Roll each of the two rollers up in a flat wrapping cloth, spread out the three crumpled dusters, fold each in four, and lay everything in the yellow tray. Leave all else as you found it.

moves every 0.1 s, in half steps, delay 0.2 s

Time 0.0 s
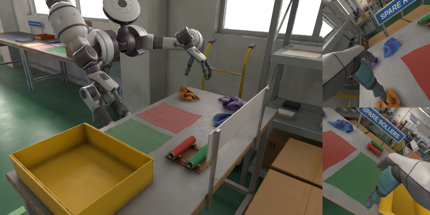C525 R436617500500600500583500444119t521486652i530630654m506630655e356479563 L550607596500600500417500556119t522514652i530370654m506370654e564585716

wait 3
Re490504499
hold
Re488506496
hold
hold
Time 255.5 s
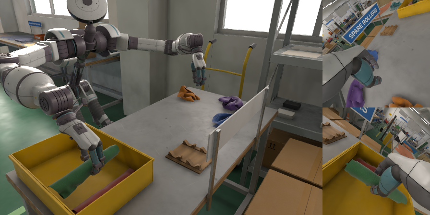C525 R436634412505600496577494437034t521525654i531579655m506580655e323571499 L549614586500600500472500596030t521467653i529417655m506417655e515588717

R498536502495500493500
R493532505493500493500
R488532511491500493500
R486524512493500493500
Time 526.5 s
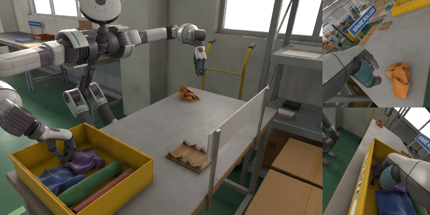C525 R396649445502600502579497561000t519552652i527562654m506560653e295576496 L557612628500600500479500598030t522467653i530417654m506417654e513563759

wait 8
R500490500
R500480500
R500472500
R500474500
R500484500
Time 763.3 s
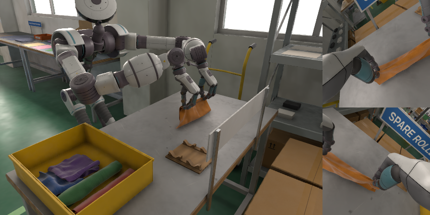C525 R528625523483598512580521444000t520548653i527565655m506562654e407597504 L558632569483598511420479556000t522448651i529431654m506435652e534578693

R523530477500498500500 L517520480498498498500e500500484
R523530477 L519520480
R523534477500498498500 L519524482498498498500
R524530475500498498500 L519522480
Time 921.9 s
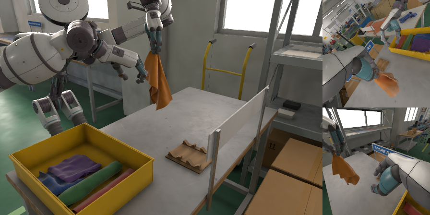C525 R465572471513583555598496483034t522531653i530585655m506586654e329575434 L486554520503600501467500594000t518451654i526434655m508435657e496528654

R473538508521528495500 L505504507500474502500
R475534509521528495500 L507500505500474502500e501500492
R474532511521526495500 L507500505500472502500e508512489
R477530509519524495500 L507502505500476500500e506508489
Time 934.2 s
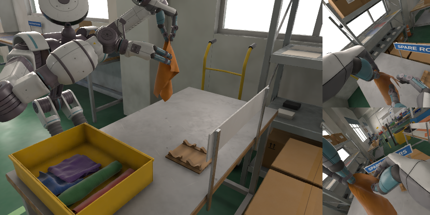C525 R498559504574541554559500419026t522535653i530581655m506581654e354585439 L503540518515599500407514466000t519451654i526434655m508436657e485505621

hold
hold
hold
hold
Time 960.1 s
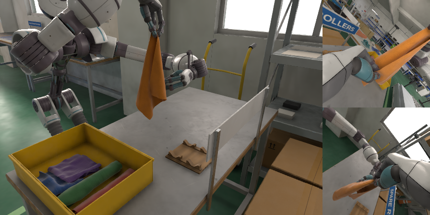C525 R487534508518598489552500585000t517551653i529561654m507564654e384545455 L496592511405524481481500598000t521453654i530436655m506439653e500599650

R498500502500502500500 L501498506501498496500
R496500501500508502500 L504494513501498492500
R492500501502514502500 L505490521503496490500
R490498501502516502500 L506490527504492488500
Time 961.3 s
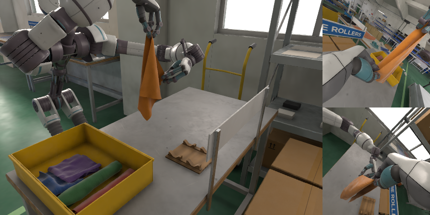C525 R482535507510599489575500566000t517551653i529561654m507564654e377543451 L499588523415546473469500595000t521453654i530436655m506439653e499589666

R488510498504522503500 L506488529506492485500
R486510498504522503500 L504488529506490485500
R488512500504522501500 L504490527506490485500
R488514498504522501500 L504490527506492485500
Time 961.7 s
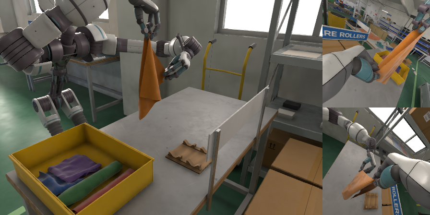C525 R480536507507599489585500553000t517551653i529561654m507564654e373542449 L501586529423556470463500593000t521453654i530436655m506439653e498583674

R488516498504522503500 L505490525506492485500
R488516498504522503500 L503488523506492485500
R488516500504522501500 L503488525508492485500
R488518500504522501500 L503490525508492485500
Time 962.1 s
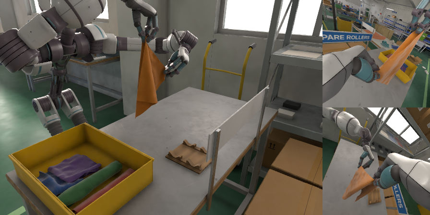C525 R477539507504600491592500539000t517551653i529561654m507564654e370542448 L502584535432566468457500590000t521453654i530436655m506439653e496578681

R488518498504522501500 L501490522508492483500
R488520498504522503500 L501492522508490485500
R488522498504522503500 L499490520508492485500
R488522500502522500500e481496493 L499490520510492485500
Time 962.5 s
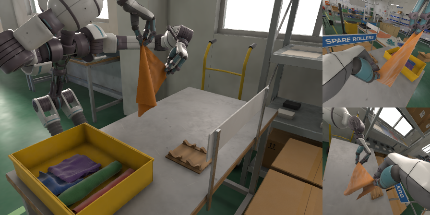C525 R475543507502600494597499524000t517551653i529561654m507564654e366543446 L503582539442575468452500588000t521453654i530436655m506439653e494574686

R488522498502522500500 L497490520510492485500e494476515
R486522500504522501500 L496490518508492485500
R486522500504522501500 L498490518508492485500
R488526498504522501500 L498492518510492485500
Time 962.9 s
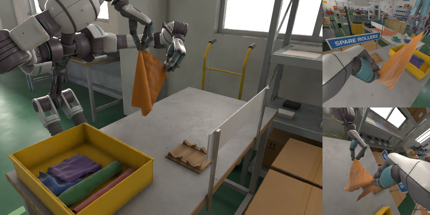C525 R472548507500600496600500508000t518551653i529562654m507564654e363543444 L503581544452582470446500584000t521453654i530436655m506439653e493570690

R488526498504522499500 L498490516510490485500
R488528498504522499500 L496490514510492485500
R486528498504522501500 L494490511510492487500
R488528500504522501500 L492492511510492487500
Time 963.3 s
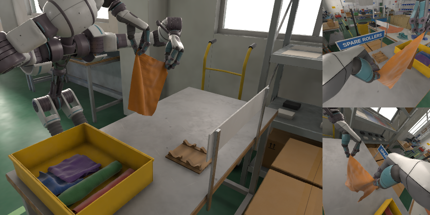C525 R469553507500600499600500492000t518551653i529562654m507564654e360544443 L503579547463589472441500581000t521453654i530436655m506439653e491567692

R488528498502522500500 L492492511512492487500
R488530500502522498500 L492492511512492487500
R488532498504522499500 L491492509512492486500
R486532500504522499500 L491492509512492486500
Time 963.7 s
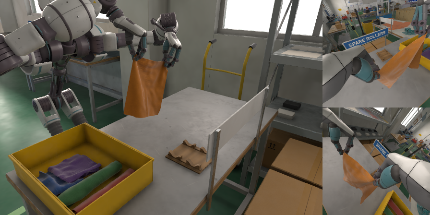C525 R467558507500600502598500479000t518551653i529562654m507563654e358546442 L502578550471593477437500577000t521453654i530436655m506439653e492564692

R486530498502522498500 L489492507512492487500
R486532498502522498500e490504497 L489492507512490487500
R488534500504522501500e492504497 L489494507512490487500
R488534500504522499500 L489494505512492487500e507480481
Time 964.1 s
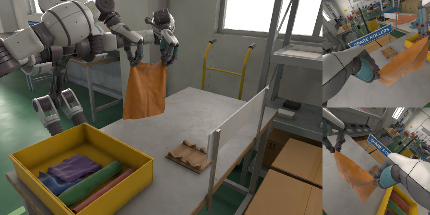C525 R464565507502600504593499463000t518551653i529562655m507563654e356548441 L500576552481597483432500573000t521453654i530436655m506439653e493562690

R488528500502520498500e496508497 L490496503510494489500
R490520499502516498500 L492490501507494491500
R492526501502512500500 L492504503509494495500
R496510499500508500500 L496496499505496495500
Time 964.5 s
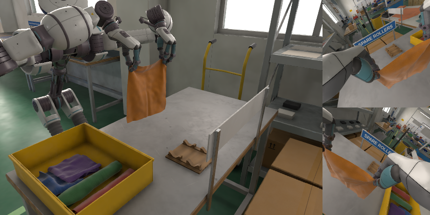C525 R462572507505600507586500448000t518551653i529562655m507563654e354548440 L498575553491599490427501569000t521453654i530436655m506439653e494558686

R498508500 L498500500
R500504500500502500500
hold
hold
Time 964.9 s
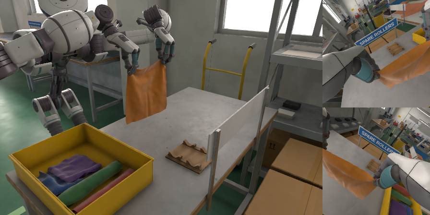C525 R461575506505600507583500444000t518551653i529562655m507563654e354550440 L498575553494600493426501567000t521453654i530436655m506439653e495558684

L500500500
hold
hold
hold
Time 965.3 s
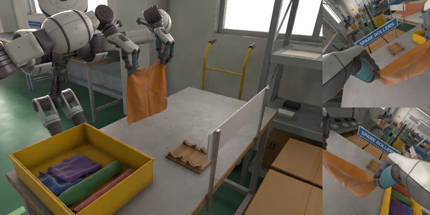C525 R461575506505600507583500444000t518551653i529562655m507563654e354550440 L497574553494600493426501567000t521453654i530436655m506439653e495558684

hold
hold
L500500500502500500500
hold
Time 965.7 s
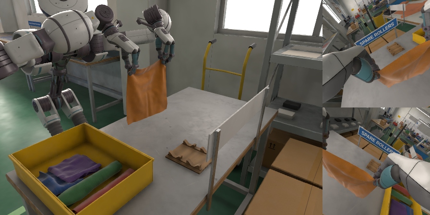C525 R461575507505600507583500444000t518551653i529562655m507563654e354550440 L497574554494600493426501567000t521453654i530436655m506439653e495558684

hold
hold
hold
hold
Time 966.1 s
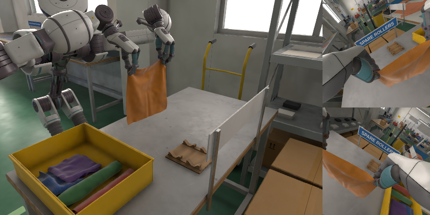C525 R461575506505600507583500444000t518551653i529562655m507563654e354550440 L497574554494600494426500567000t521453654i530436655m506438653e495558683

L500502500
R498508500 L500510500
R498518500 L500518502e497500510
R503530496 L504528501
R507536493 L509534495
R516536484 L518538486
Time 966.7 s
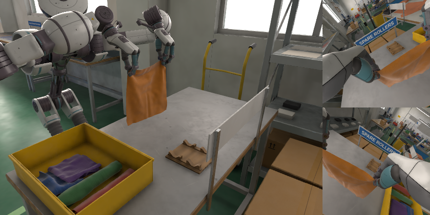C525 R461576506505600507583500444000t518551653i529562655m507563654e354551440 L497576554494600494426500567000t521453654i530436655m506438653e495558684

R525532477 L527534478
R532530474 L532530474
R532530472e504514501 L532528474
R530530474e504512501 L532528474
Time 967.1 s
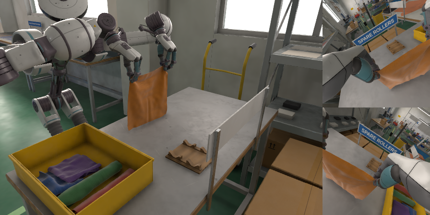C525 R464583504505600507583500444000t518551653i529562655m507563654e354556439 L501583551494600494426500567000t521453654i530436655m506438653e496561683

R530528476e504514501 L530528476
R530532476e506520501 L529534478
R532528476e506516501 L530530476
R527536478 L530534476
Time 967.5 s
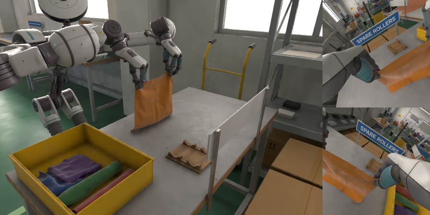C525 R470590498504600507583500444000t518551653i529562655m507563654e356559439 L508590546494600494426499567000t521453654i530436655m506438653e497563679

R527534478 L528534476
R527532478 L527532478
R528534476 L527534479
R527534478 L527534478
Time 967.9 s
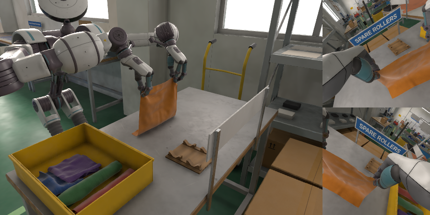C525 R476596494504600507583500444000t518551653i529562655m507563654e357563440 L513595542494600494426499567000t521453654i530436655m506438653e499565676

R527534478 L527536478
R527536478e508514503 L529534478e504508484
R527534478e508512503 L527534478e504508484
R527534478e508514503 L527532478e504510482
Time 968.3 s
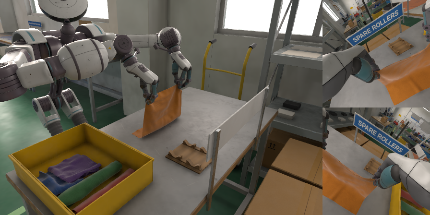C525 R483603489505600507583500444000t518551653i529562655m507563654e359567441 L520603537494600494426499567000t521453654i530436655m506438653e500569672

R527536478 L527536478e504514482
R527536478 L527534478
R525534477 L525534477
R523530479 L523530481
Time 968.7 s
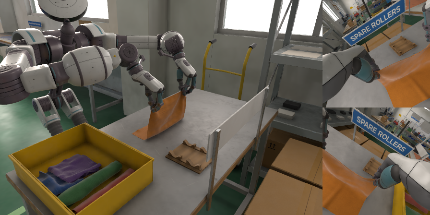C525 R489611484505600507583500444000t518551653i529562655m507563654e361570441 L526611532494600494426499567000t521453654i530436655m506438653e501571668

R521524483 L520524485
R514518490 L516518488
R509512493 L509514493
R505506497 L505506497
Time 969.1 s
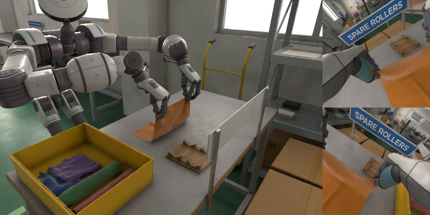C525 R494617480504600507583500444000t518551653i529562655m507563654e363574442 L531617528494600494426499567000t521453654i530436655m506438653e502573664

hold
hold
hold
hold
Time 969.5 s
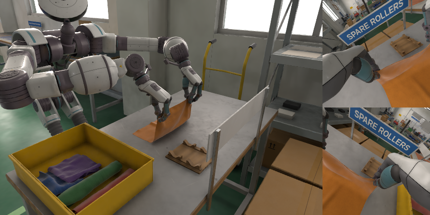C525 R495619479505600507583500444000t518551653i529562655m507563654e364575443 L532619527494600494426500567000t521453654i530436655m506438653e502574662

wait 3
L500500502498500500500
R493500505498500498500 L493502505496500497500
R486500512497500495500 L486502510495500495500
R477502519493500491500 L477502517493500493500
R473504522491500489500e473504490 L473502522491500491500
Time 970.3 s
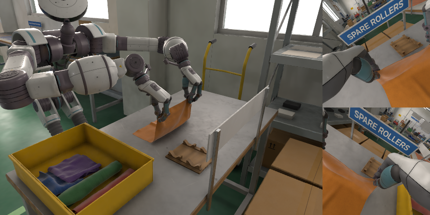C525 R495619479505600507583499444000t518551653i529562655m507563654e363575443 L532619527495600493426501567000t521453654i530436655m506439653e502575664

R468512524492500487500e471508490 L470510526489500488500e488504547
R470516524492500487500 L470518526489500488500
R470526524492500487500 L472526524489500488500
R473528521492500487500 L473530521489500488500
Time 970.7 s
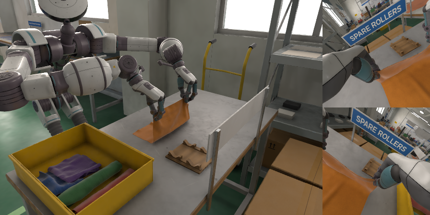C525 R490620483513599501582490444000t518551654i529562655m507563654e358576441 L527620531502599487426510567000t521453654i530436655m506439653e500576671

R475532521491500489500 L473532521489500488500
R475532521491500489500 L475530521489500488500
R475532523491500489500e482524498 L475530521489500490500
R475532521491500489500e482524500 L475530523489500490500
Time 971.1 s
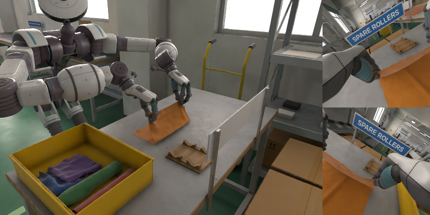C525 R484625488523597495581478445000t518550654i529562654m507562654e353582440 L521625535511597479427522565000t521453654i530436655m506439653e496579680

R475530521491500489500e482528500 L475532521489500488500
R473532521492500487500e482532502 L475530521489500488500
R473534521492500487500e484534502 L473534521491502491500
R475530521491500489500e485532504 L475530521489500490500
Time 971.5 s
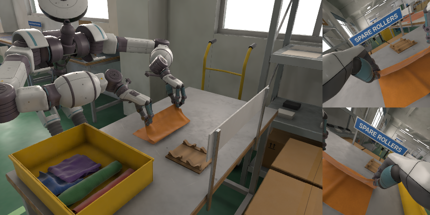C525 R479631492531594489579468447000t518550654i529561654m507562654e349587439 L517631539519594472430533563000t521453654i530436655m506439653e493583687

R477530521491500489500e487532506 L475532521489500490500
R477530521491500489500e487532506 L475530521491500491500
R477530519493500491500e487532506 L479530519493500491500
R482524514493502491500e489526505 L482524514493500491500
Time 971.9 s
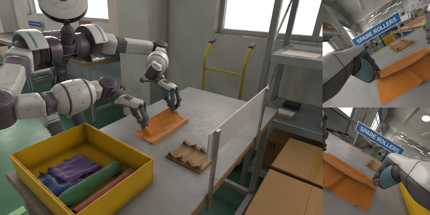C525 R474637496540590484575458449000t518550654i529561654m507562654e346594440 L511637543525590465433542561000t521453654i530436655m506439653e489587693

R486518510495502493500 L486518510495500493500
R491512507497500495500 L491512507496500497500
R495506503 L495506503
hold
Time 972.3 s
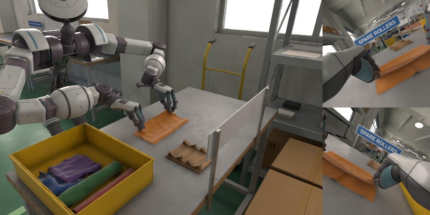C525 R470642499545587480572451451000t518550654i529561654m507562653e343600441 L507642546531587461436549559000t521453654i530436655m506439653e486589697

hold
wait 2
R495506503 L495504503
R493510507500500502500 L491510507502500500500
R488514511501502504500 L488516511504498501500
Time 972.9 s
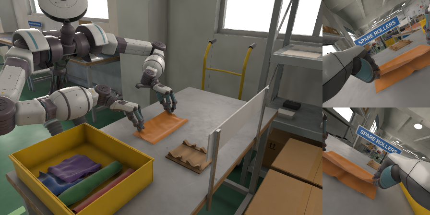C525 R470643499546586479572450451000t518550654i529561654m507562653e343600441 L507643547531586460436550558000t521453654i530436655m506439653e486590697

R488514511501502504500 L488516511504498501500
R489514509 L489514509504500503500
R491510507500500502500 L493510507
R495506505 L495504503
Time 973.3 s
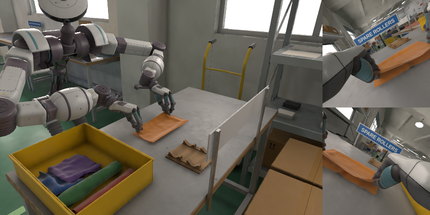C525 R467646501544588479573452450000t518550654i529561654m507562653e343602442 L504646549531587462435548559000t521453654i530436655m506439653e485590698

hold
L500500500
hold
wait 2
Rt506531487 Lm500507496
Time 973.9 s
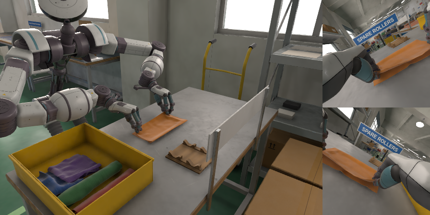C525 R466647502543588479573453451000t518550654i529561654m507562653e343603442 L503647549530588463435547559000t521453654i530436655m506439653e485591698

R498500500502500502500t505521492i500489495m500498498 Lt503478491i499515494m500501498
Rt504502497i501505500m499509500 L498498502502500500500t502495497i500499499m500491500
R498498502t503489500i500514501m499514501 Lt501507499i500487499m500486501
Rt504486500i500517501m500514501 L498498502t501508500i500484500m500485502
R498498502t503486501i500514499m500509501 L498500502t501509500i500484499
R498498502t500495500i500505499m500503500 L498498502502500502500i500494500m500496501
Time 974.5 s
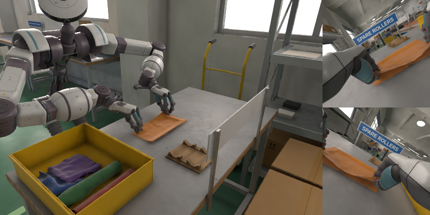C525 R466647502542588480573454450000t518550652i530565655m506568653e343603442 L503647550530588464435547560000t520455653i530436655m506433653e485590698

R498498502502500502500 L498498502t500501500
Ri500498500 L498498502
Rt500501500 Li500501500
hold
